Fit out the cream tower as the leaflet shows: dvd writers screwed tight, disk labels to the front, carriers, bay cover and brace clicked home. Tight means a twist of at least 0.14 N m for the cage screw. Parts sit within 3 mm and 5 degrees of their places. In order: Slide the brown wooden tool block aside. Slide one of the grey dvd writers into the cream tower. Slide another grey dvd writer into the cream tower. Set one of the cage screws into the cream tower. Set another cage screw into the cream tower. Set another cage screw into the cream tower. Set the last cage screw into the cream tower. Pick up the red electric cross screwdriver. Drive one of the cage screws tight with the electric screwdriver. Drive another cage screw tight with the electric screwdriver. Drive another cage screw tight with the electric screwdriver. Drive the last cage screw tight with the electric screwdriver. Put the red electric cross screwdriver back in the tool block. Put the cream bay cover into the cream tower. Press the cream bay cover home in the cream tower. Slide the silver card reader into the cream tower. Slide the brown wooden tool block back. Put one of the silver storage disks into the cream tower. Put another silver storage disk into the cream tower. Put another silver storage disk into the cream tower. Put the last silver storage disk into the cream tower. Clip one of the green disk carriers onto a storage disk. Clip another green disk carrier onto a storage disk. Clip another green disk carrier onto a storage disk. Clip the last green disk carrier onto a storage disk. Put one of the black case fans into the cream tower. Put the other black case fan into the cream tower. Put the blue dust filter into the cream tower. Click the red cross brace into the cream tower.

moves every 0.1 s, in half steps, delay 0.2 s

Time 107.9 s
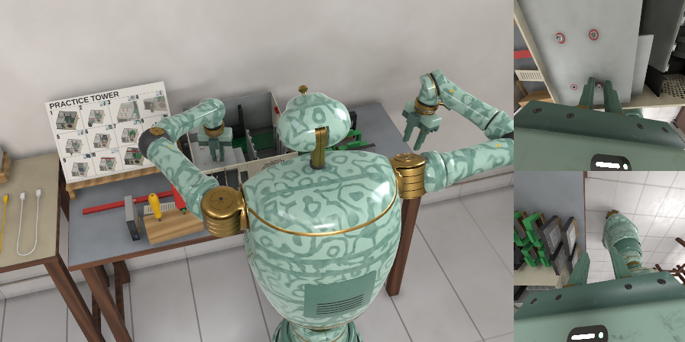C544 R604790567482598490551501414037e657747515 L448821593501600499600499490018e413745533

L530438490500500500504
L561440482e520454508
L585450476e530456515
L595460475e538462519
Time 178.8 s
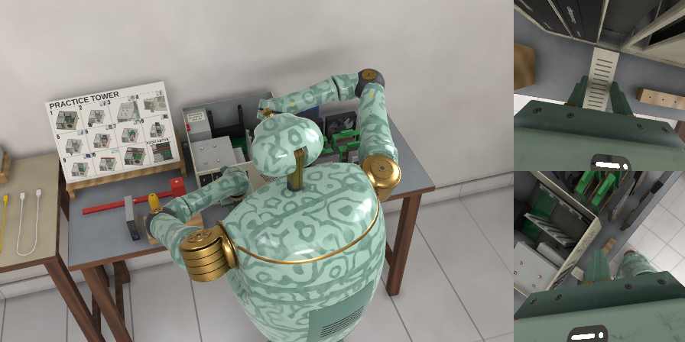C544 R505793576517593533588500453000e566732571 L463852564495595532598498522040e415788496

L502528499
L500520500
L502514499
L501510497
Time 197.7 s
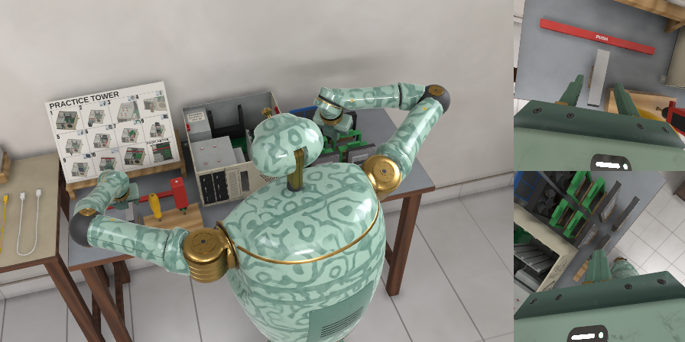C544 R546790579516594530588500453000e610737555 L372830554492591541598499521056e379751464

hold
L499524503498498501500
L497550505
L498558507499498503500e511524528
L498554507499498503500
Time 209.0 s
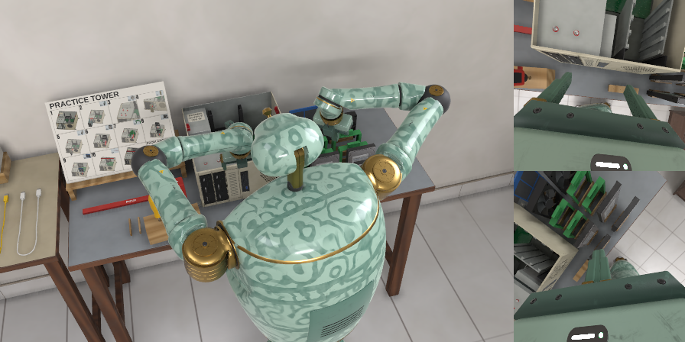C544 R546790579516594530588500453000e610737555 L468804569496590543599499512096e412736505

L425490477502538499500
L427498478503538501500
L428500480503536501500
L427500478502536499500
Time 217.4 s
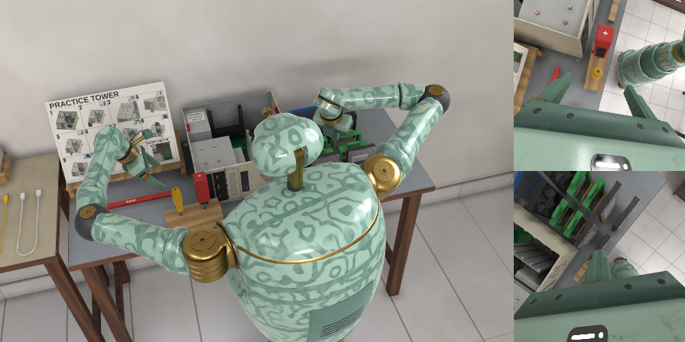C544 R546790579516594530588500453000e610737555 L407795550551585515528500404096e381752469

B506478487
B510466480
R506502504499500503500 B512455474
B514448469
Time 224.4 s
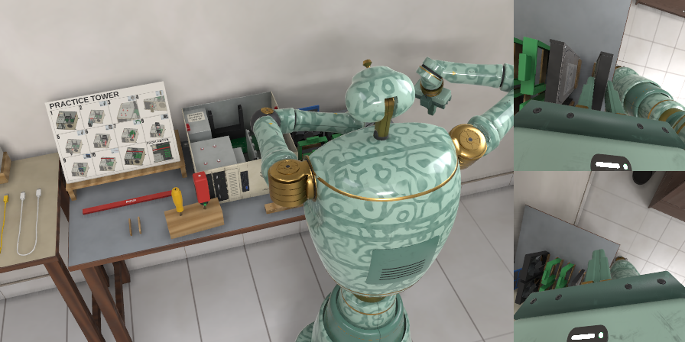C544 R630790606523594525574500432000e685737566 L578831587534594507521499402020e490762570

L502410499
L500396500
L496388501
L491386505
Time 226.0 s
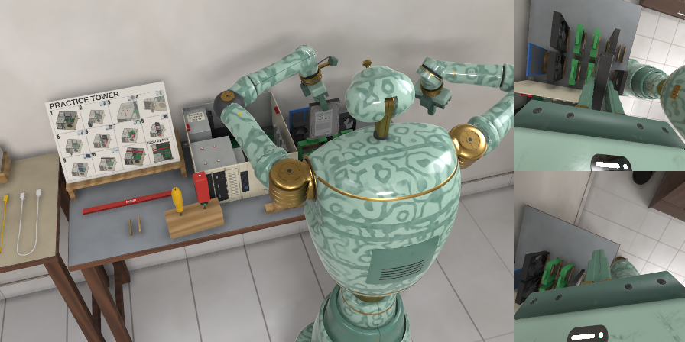C544 R630790606523594525574500432000e685737566 L538781610534594507521499402020e464737560

L402496554
L401496552
L401496552
L401498552
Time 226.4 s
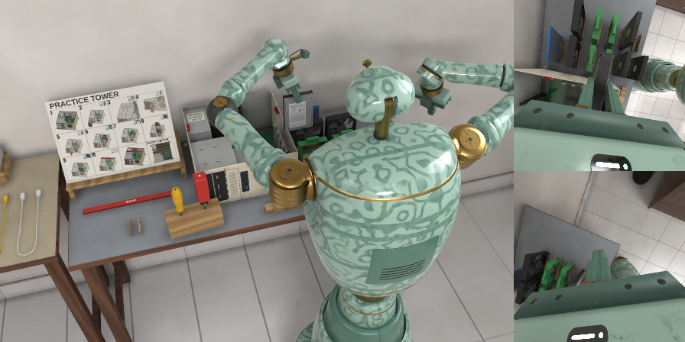C544 R630790606523594525574500432000e685737566 L520781620534594506521499402020e460740558

L405504550500498500500
L416514547
L445534531
L477546512
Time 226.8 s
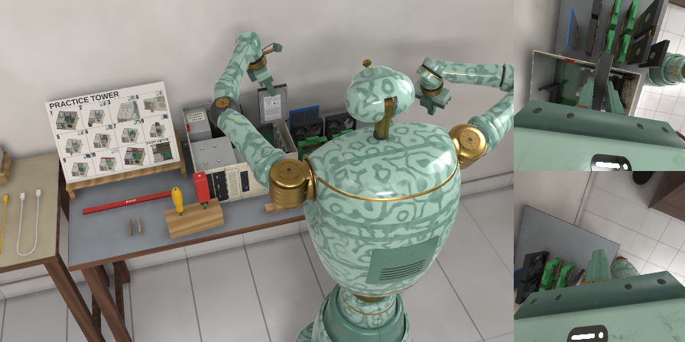C544 R630790606523594525574500432000e685737566 L496781634534594506521499402020e463742560

L492532501
hold
hold
hold
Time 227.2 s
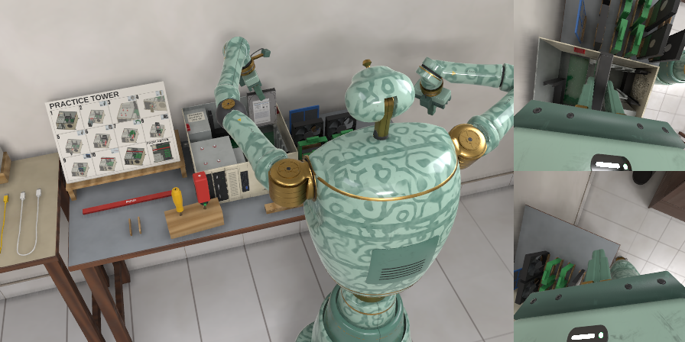C544 R630790606523594525574500432000e685737566 L488789638534594507522499402020e466746562

hold
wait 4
L499516503
L498538507
L497550505e506520504
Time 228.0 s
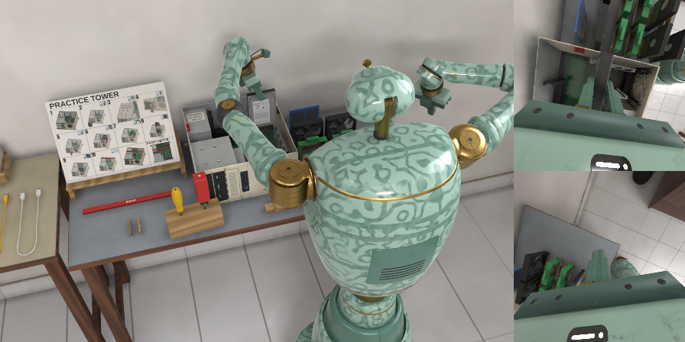C544 R630790606523594525574500432000e685737566 L488789638534594507522499402020e466746562

L499554503e503522501
L498566501e502532499
L499580498e504540501
L499584498
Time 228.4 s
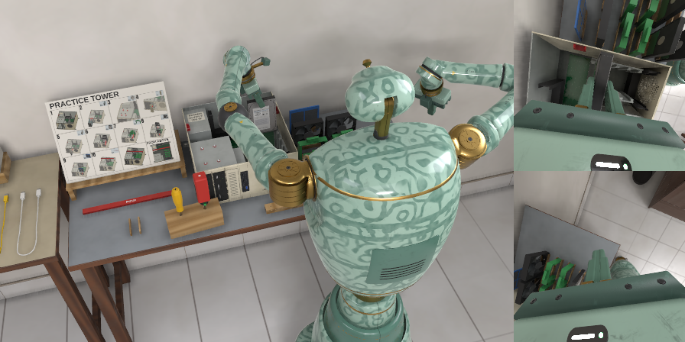C544 R630790606523594525574500432000e685737566 L488800639534594507522499402020e467751563

L499582498
L499574498
L499562498
L499544498
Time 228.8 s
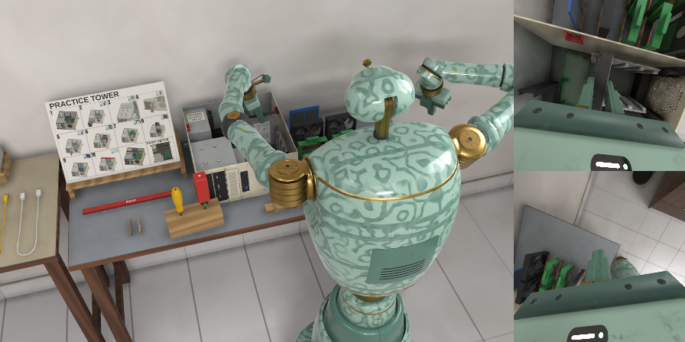C544 R630790606523594525574500432000e685737566 L488819640534594507522499402020e469760563

L499528498
L499512498
hold
L499502498
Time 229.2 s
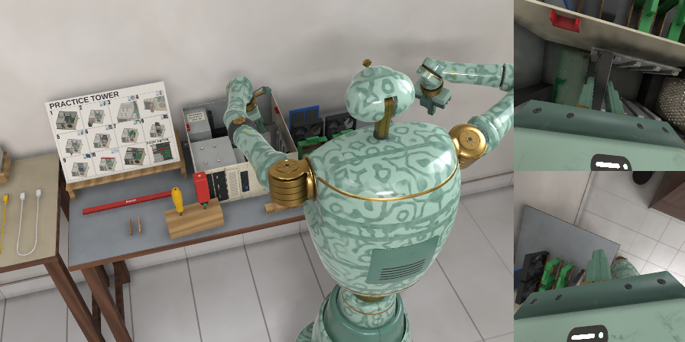C544 R630790606523594525574500432000e685737566 L488830640534594507522499402020e473766564

hold
L499504498501500502510
L499504498501500502508
hold
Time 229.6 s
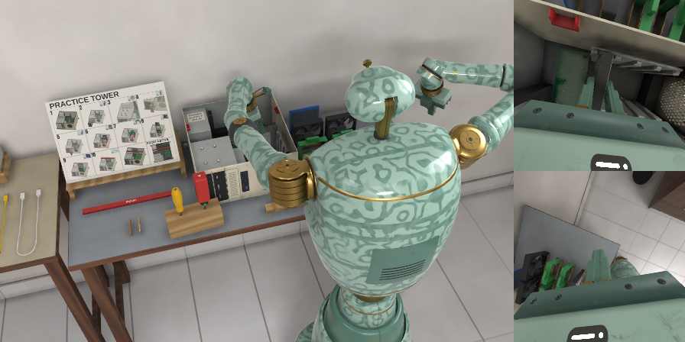C544 R630790606523594525574500432000e685737566 L488830639534594507522500402020e473766564

hold
L502494499
L502466499
L501436497500500500514
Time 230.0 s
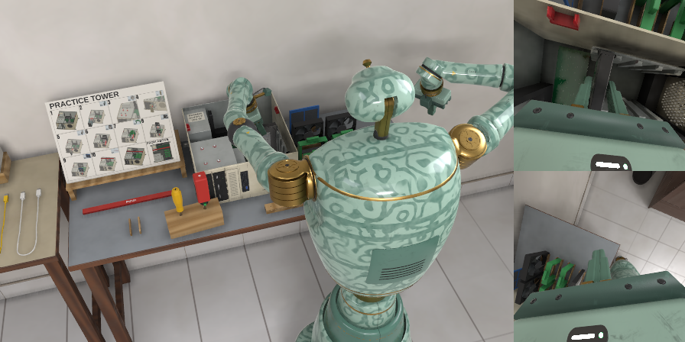C544 R630790606523594525574500432000e685737566 L487830639533594507522500402028e473766564

L513420483e452458482
L532422464
L551440443
L565460430
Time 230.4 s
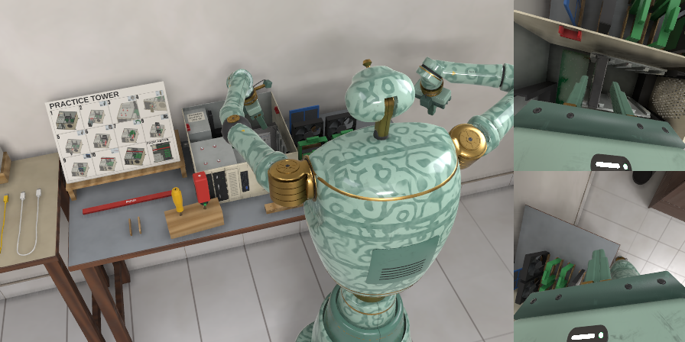C544 R630790606523594525574500432000e685737566 L489819638533594508522500402042e467760562

L573474421
L576480418
L576486418e473484477
L574492418e482486485
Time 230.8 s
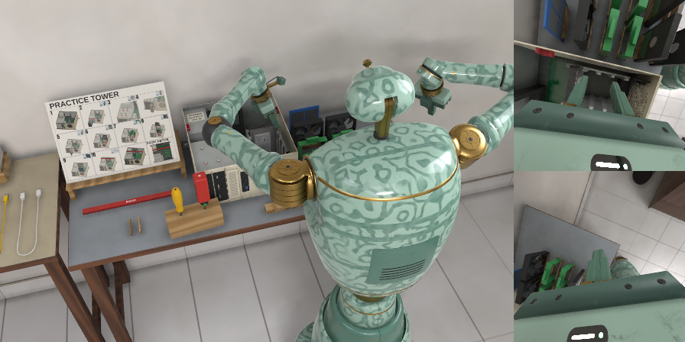C544 R630790606523594525574500432000e685737566 L502809624533594508522501402042e454755553

L575500420e491492491
L577510420e497498497
L577518420499502498500
L575524420
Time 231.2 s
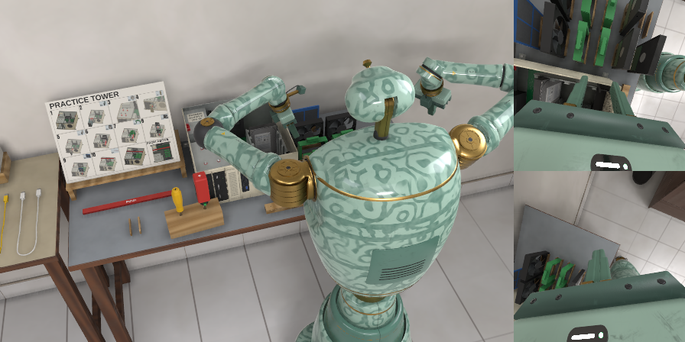C544 R630790606523594525574500432000e685737566 L517807607533594508522501402042e449752550

L571530422
L568536427
L558532439
L542524455
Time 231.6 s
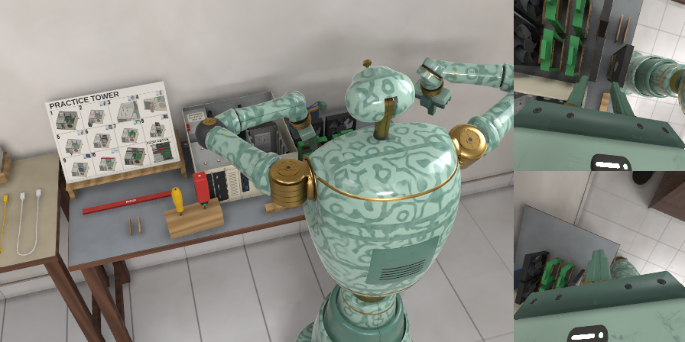C544 R630790606523594525574500432000e685737566 L533812589533594508522501402042e451754551

L521514474
L508504491
hold
hold
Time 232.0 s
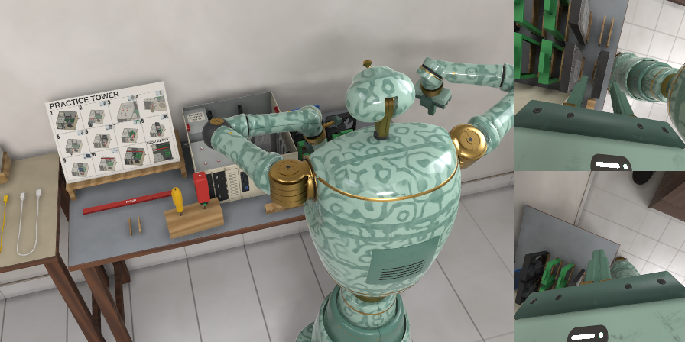C544 R630790606523594525574500432000e685737566 L542818580533594507521500402042e455757554

hold
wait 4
L504518499
L508538499499502498500
L511544501497502499500
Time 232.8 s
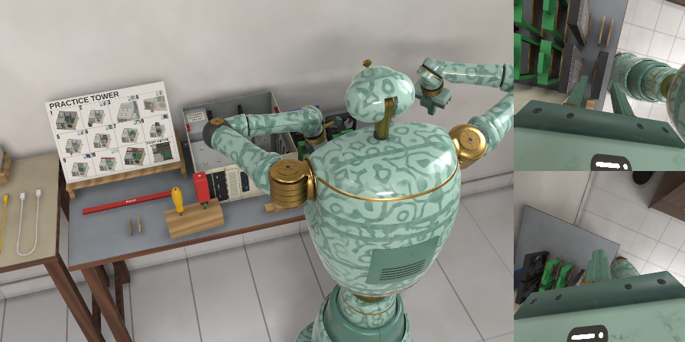C544 R630790606523594525574500432000e685737566 L543818579534594507521500402042e455757554

L507540502
L506536500
L506532498
L502518499
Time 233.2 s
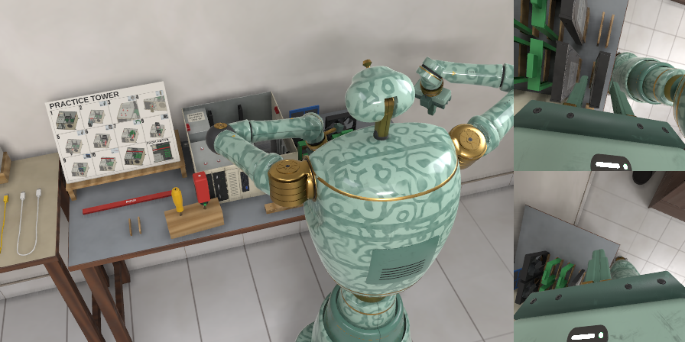C544 R630790606523594525574500432000e685737566 L544826580534594506520499402042e457763555

hold
hold
L500498500500500500460
L500500500500500500460
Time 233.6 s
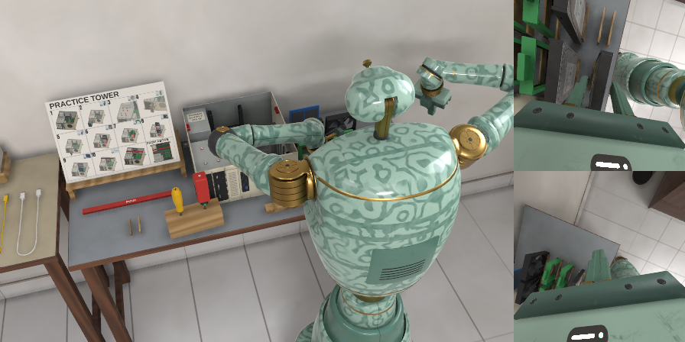C544 R630790606523594525574500432000e685737566 L545831580534594506520499402042e458766555

L500500500500500500467
hold
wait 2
L499472498
L501442497
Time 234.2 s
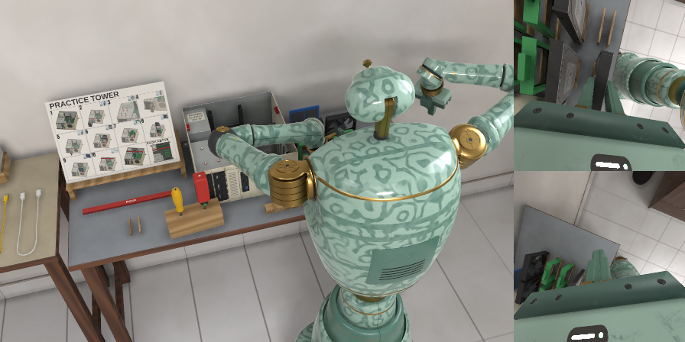C544 R630790606523594525574500432000e685737566 L545831580534594506520499402020e458766555

L502420499
L502406499502500499500
L500398500
L501394502
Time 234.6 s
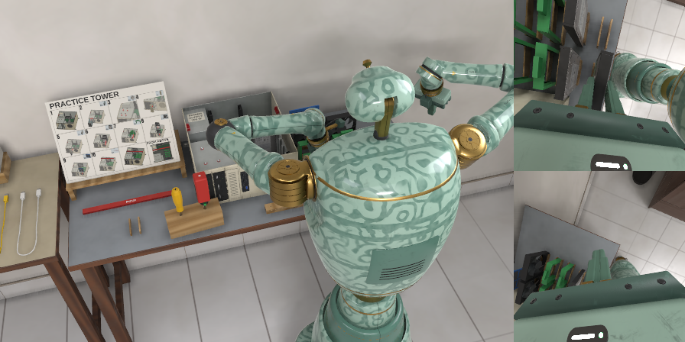C544 R630790606523594525574500432000e685737566 L545818580534594506520499402020e457760556

L496394506
L487396513
L472404524
L456416538
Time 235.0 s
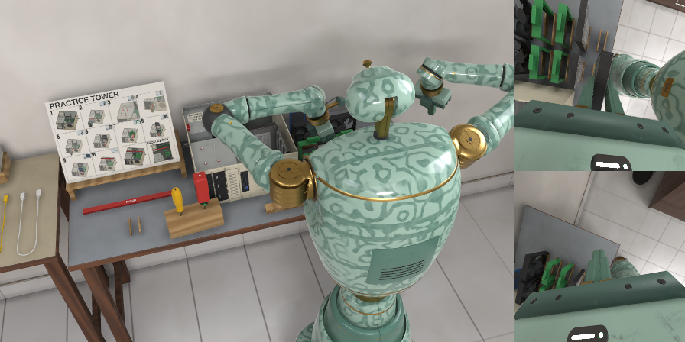C544 R630790606523594525574500432000e685737566 L544797581533594506520499402020e456745556

L442438553
L430460563
L425478565
L423488566
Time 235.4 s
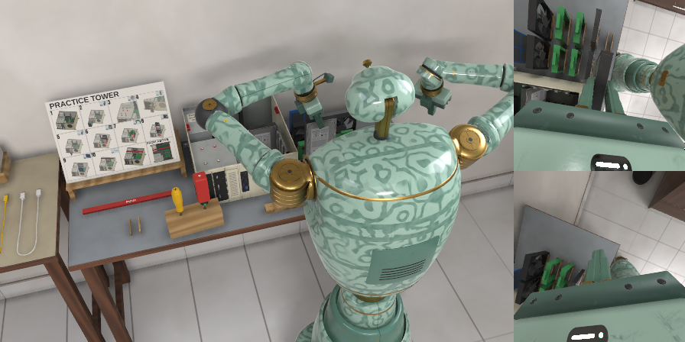C544 R630790606523594525574500432000e685737566 L534781590534594506520499402020e453736551

L423494568502498499500
L421496568
L421498566
L423500566
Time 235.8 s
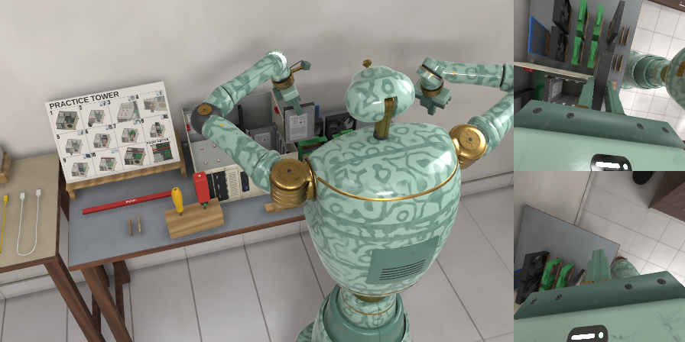C544 R630790606523594525574500432000e685737566 L517780605534594506521499402020e450738549

L423502568
L425506567
L430514561
L437528552
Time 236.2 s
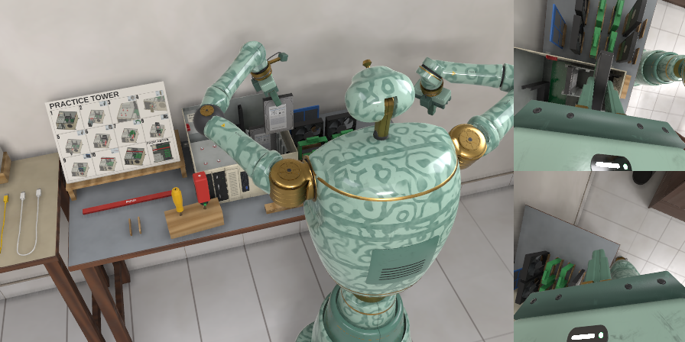C544 R630790606523594525574500432000e685737566 L500781620534594506521499402020e451741551

L462540532
L485544513
L499526503
L501506497
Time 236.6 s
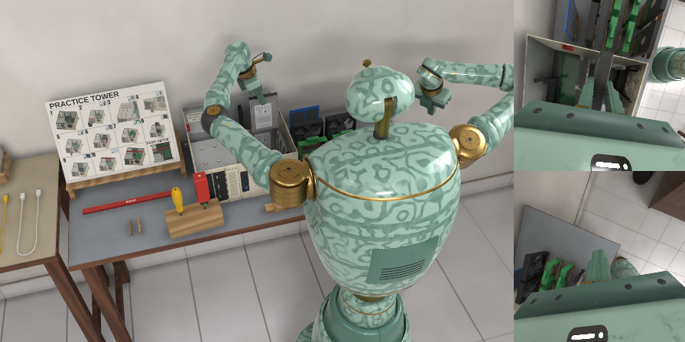C544 R630790606523594525574500432000e685737566 L490787629534594507521499402020e456745555

hold
hold
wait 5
L499516498
L499536498499498498500
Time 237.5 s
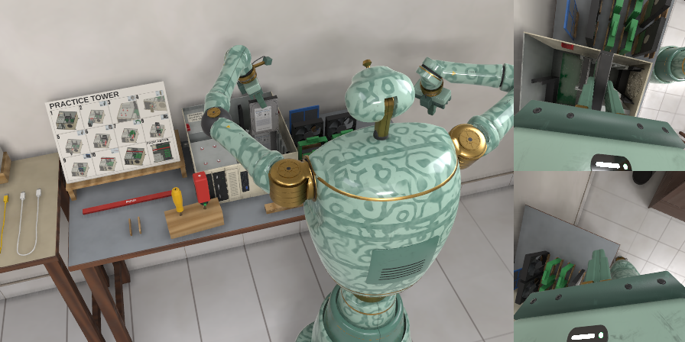C544 R630790606523594525574500432000e685737566 L489791630534594507521500402020e455747555

L499552496e494522496
L499558498
L499568498
L501576497
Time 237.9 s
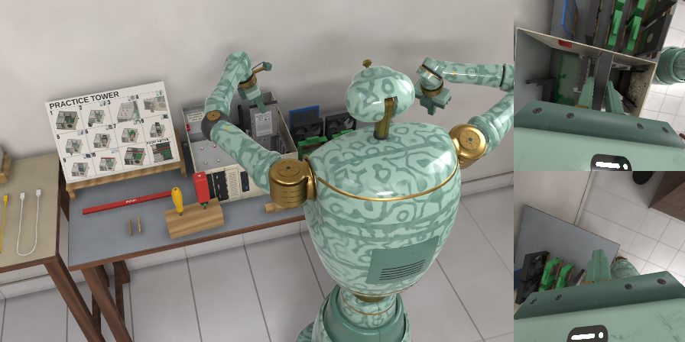C544 R630790606523594525574500432000e685737566 L489798629535594507522499402020e455751555

L499580498
L499578498
L499566498
L499552498
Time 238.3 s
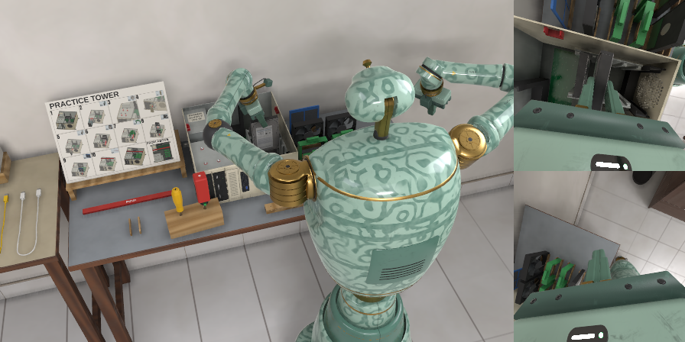C544 R630790606523594525574500432000e685737566 L489815629535594507522499402020e456760554

L501536497
L499524498
L499510498
hold
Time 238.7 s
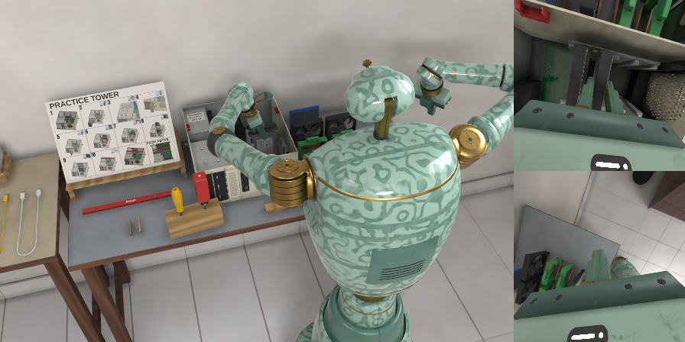C544 R630790606523594525574500432000e685737566 L489828629535594507522499402020e458766554

L499500498500500500500
hold
L499502498500500500510
L499502498500500500508
hold
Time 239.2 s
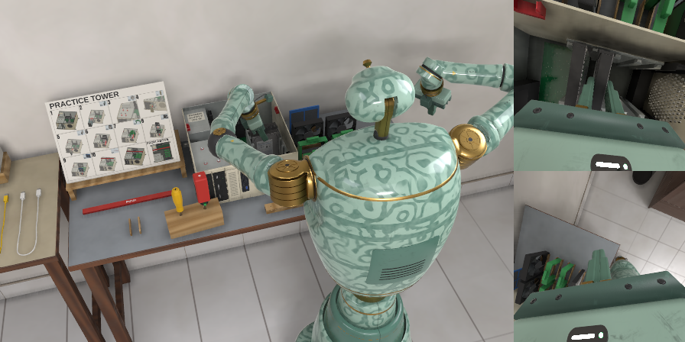C544 R630790606523594525574500432000e685737566 L489830629534594507522500402020e458767555

hold
L502494499
L502470499
L504442499e489464499
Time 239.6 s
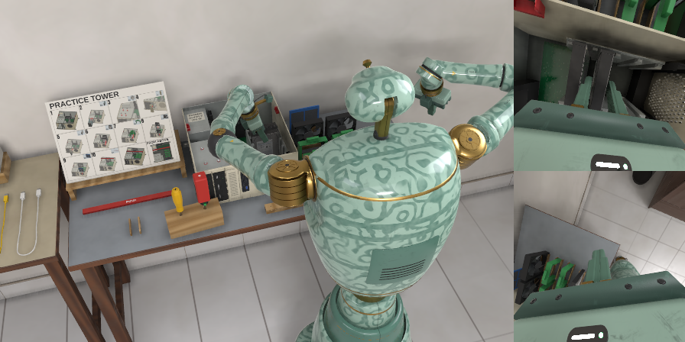C544 R630790606523594525574500432000e685737566 L489830629534594507522499402028e458767554

L517422494
L536420488500500500514
L563440479
L586462474
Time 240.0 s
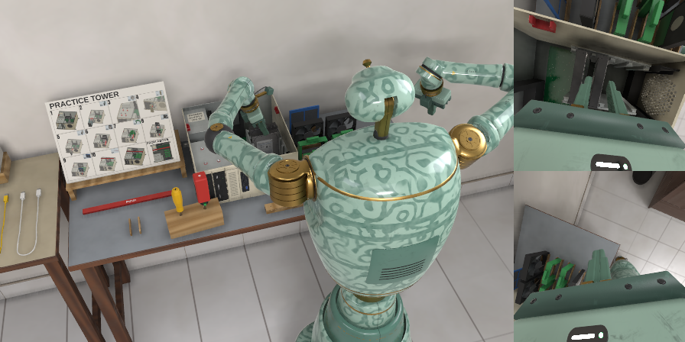C544 R630790606523594525574500432000e685737566 L490822629534594507522500402028e456761554

L596474470
L597480470
L599484469
L597488470e527484523
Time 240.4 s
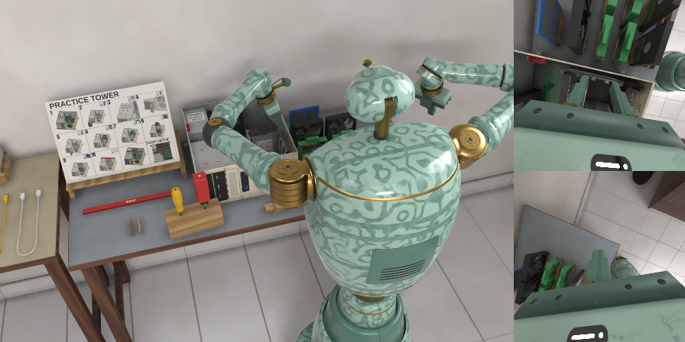C544 R630790606523594525574500432000e685737566 L505810624534594508522500402042e455756555

L600494471
L597500470500502500500
L597504470
L597512470
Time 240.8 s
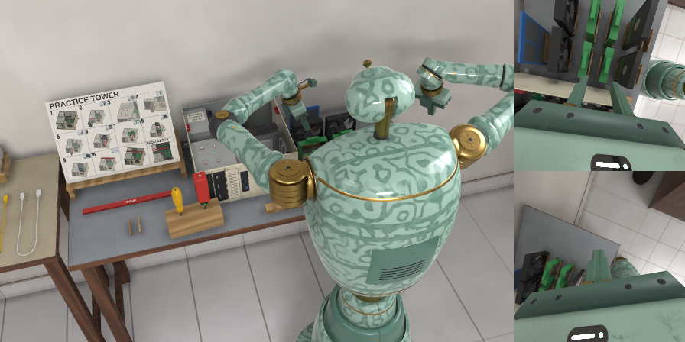C544 R630790606523594525574500432000e685737566 L526807618534594507522500402042e461753559

L597518470
L596524470
L592530472
L588532473
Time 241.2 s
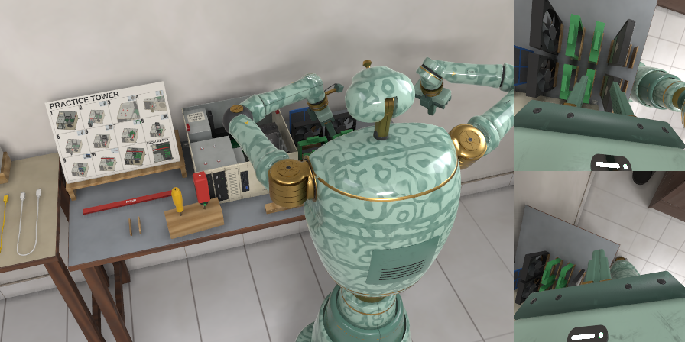C544 R630790606523594525574500432000e685737566 L547809611534594507521500402042e472754565

L572526476
L551520483
L527510491
hold
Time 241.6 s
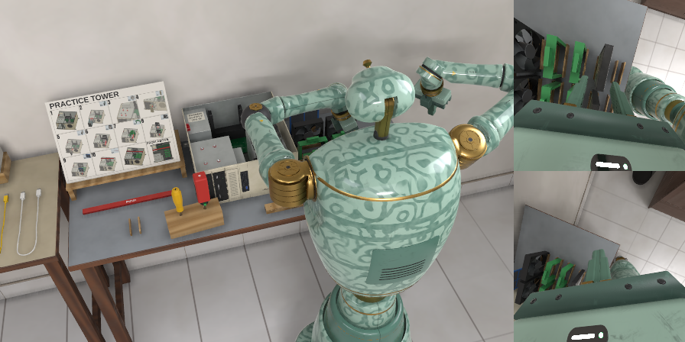C544 R630790606523594525574500432000e685737566 L567816605534594507521499402042e485757570

hold
hold
hold
hold
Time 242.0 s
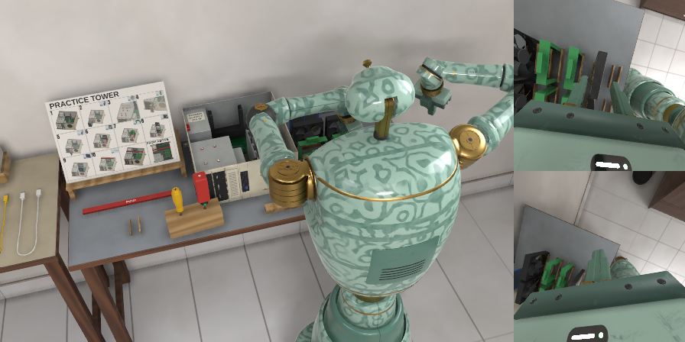C544 R630790606523594525574500432000e685737566 L572818603534594507521499402042e487758570

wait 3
L503518501
L508538504
L509544503
L507540502
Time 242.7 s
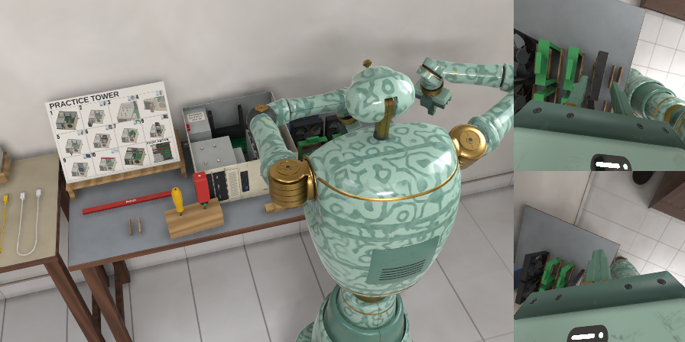C544 R630790606523594525574500432000e685737566 L572820604534594507521499402042e487759570

L504538501
L504532501500500500500
L504518499
hold
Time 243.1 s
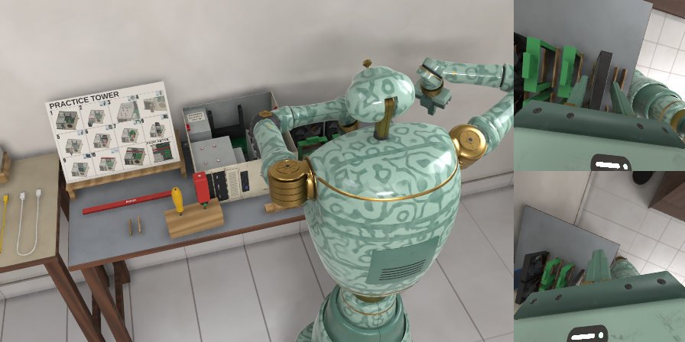C544 R630790606523594525574500432000e685737566 L574828604534594507521499402042e490765570

hold
L497498499500500500460
L498498501500500500460
L500498500500500500464
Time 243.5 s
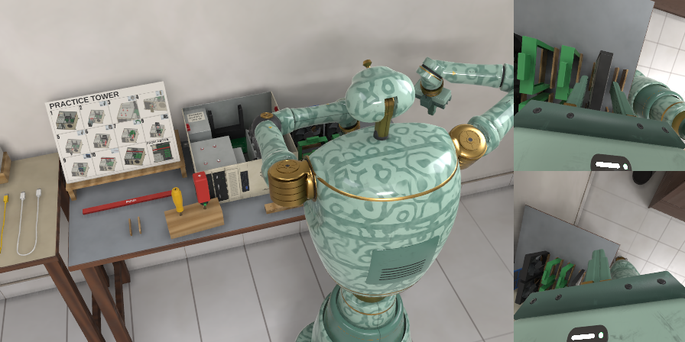C544 R630790606523594525574500432000e685737566 L574831604534594507521499402042e491767570

hold
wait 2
L502468499
L502436499e496454508
L500412500
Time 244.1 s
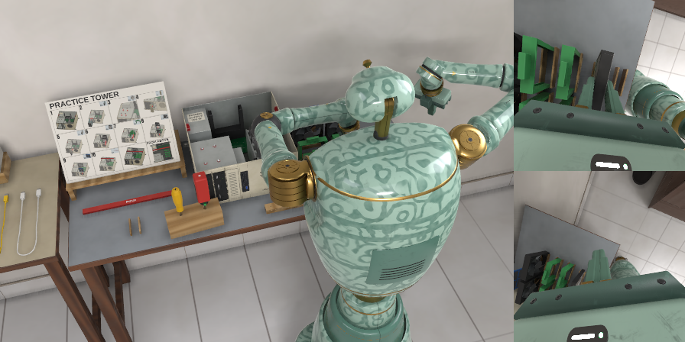C544 R630790606523594525574500432000e685737566 L574831604534594506521499402020e491767569

L499398498
L499390498
L497386499
L486386503
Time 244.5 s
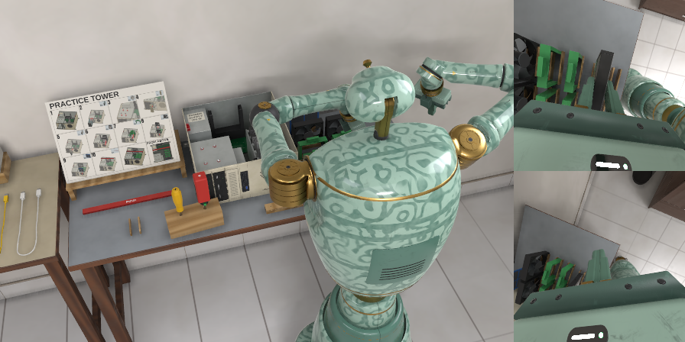C544 R630790606523594525574500432000e685737566 L574814604534594506521499402020e490755571

L470390506
L446406509
L424424513
L404450515
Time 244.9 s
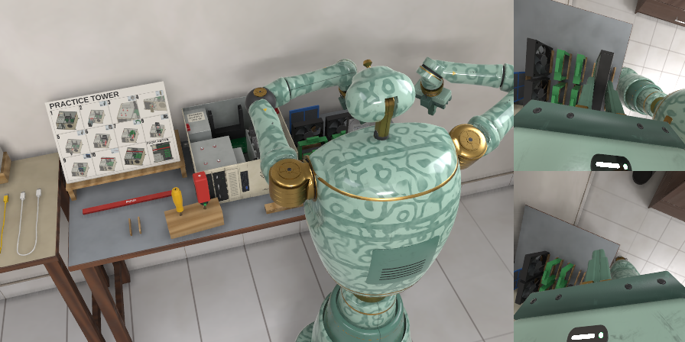C544 R630790606523594525574500432000e685737566 L572794605533594506521499402020e487741570

L394472518
L391486519
L390492518
L388494518
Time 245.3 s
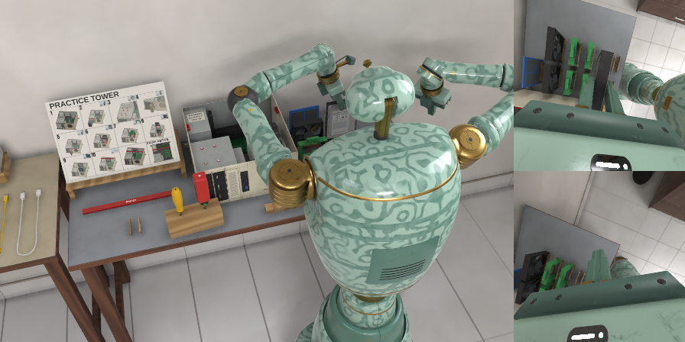C544 R630790606523594525574500432000e685737566 L552780608534594506521499402020e473737565

L388496518
L388498518
L388498518
L390496518
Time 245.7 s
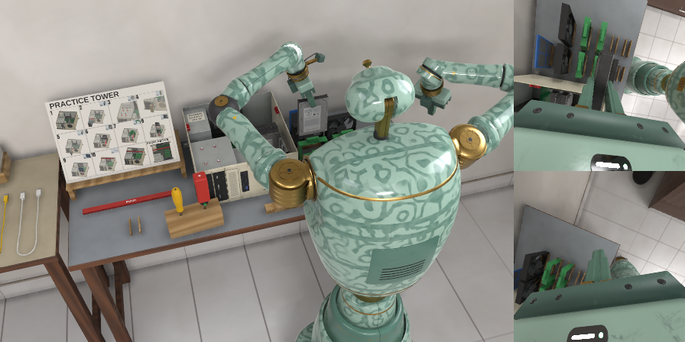C544 R630790606523594525574500432000e685737566 L528780613534594506521499402020e460740557

L392500517e467504469
L398514517e472512473
L410530515e479520482
L446546508e485526486
